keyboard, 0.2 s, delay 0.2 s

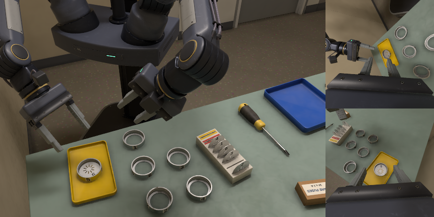R -225 551 510, 58 71 -41, -58 0 -82, 78. L -73 464 505, -64 73 23, 69 68 -25, 40. Camera 1491, 0 67 74, 100 1 0

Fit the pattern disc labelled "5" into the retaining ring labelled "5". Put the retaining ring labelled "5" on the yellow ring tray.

R> r1
